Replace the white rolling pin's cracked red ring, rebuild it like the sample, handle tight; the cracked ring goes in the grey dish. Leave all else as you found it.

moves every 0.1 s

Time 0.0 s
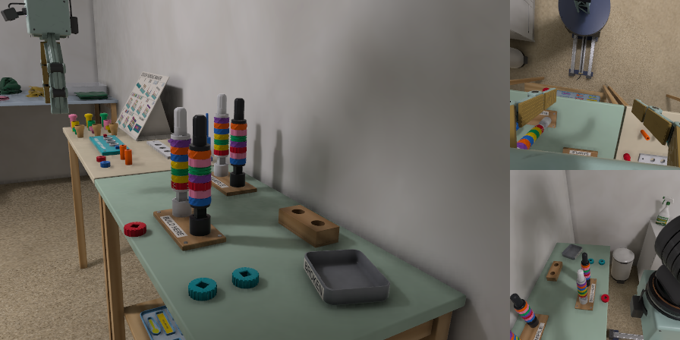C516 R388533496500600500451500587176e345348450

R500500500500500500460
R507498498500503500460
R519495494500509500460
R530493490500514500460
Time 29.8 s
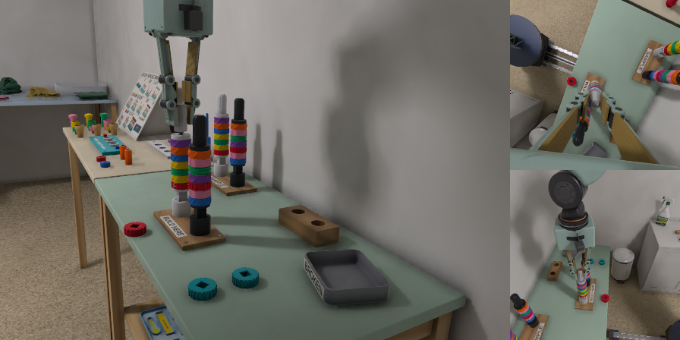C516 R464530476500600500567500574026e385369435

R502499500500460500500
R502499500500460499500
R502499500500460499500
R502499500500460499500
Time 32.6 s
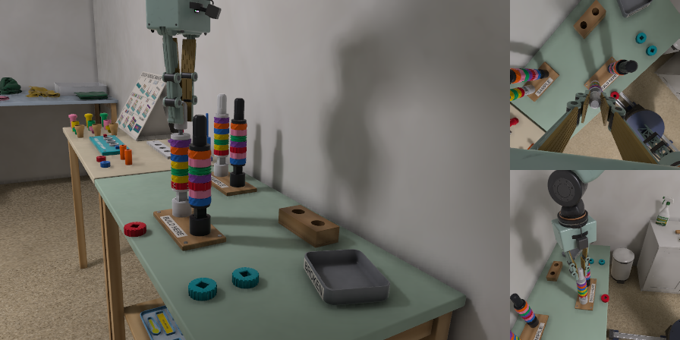C516 R465529476500600500460500408026e385368434

hold
R502490500500501500500
R507481501500502500500
R520481501500503500500
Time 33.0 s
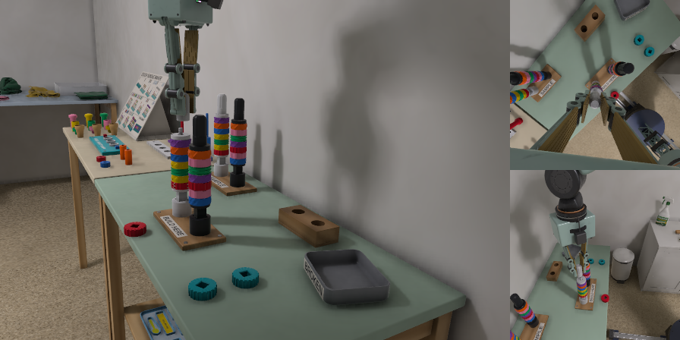C516 R467523476500600500458501409026e384367433

R535492501499505500500
R542510501499506501500
R542527501500506500500
R536541501501507498500
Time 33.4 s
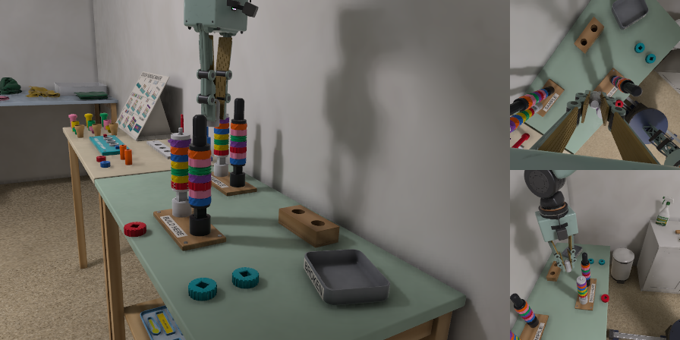C516 R484529476497600499450498413026e395379435

R529547501501507497500
R523550500501506497500
R519553499501506497500
R516553499500507498500
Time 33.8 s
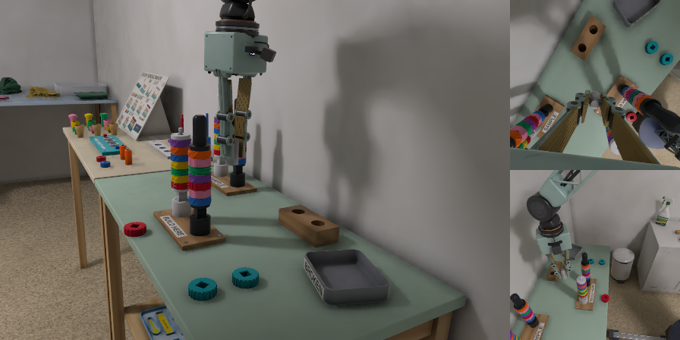C516 R494551476498600500442499418026e406396437

R513554499500507498500
R509555499500506498500
R506553499501506498500
R504543500501505498500
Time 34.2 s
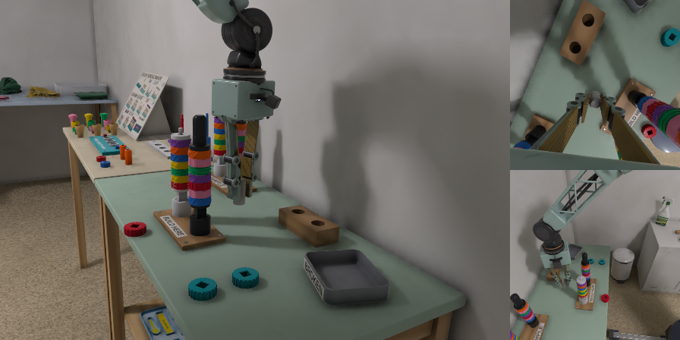C516 R498574476498600500435499424026e415412440

R501531500501503498500
R499520500
R500513500
R500506500
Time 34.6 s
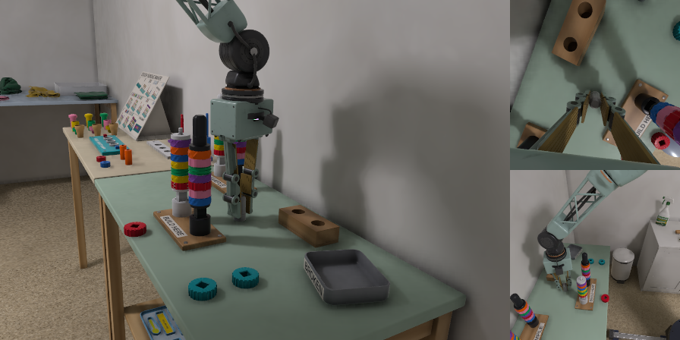C516 R498582476500600500433500425026e417418440

hold
hold
R500501500500500500524
hold
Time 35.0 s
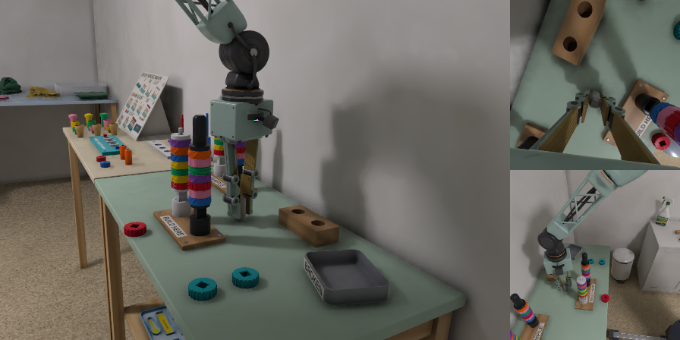C516 R498582476500600500433500425028e417418441

hold
hold
hold
hold
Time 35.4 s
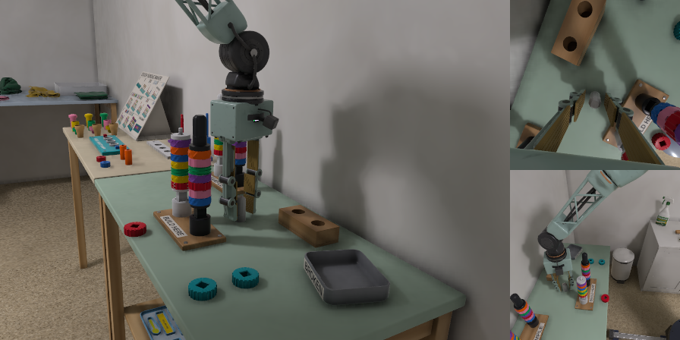C516 R498582476500600500433500425051e417418441

R500494500
R500482500
R500467500500501500500
R499455500500502500500
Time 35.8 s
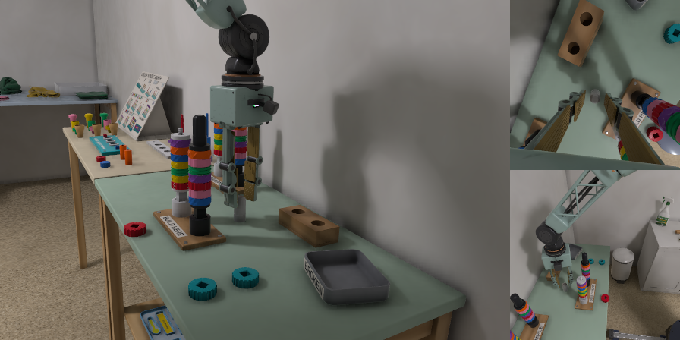C516 R498572476501600501433501426051e415413440

R499450500499504501517
R499448501499506501500
R496449503500506501500
R491448503500506501500
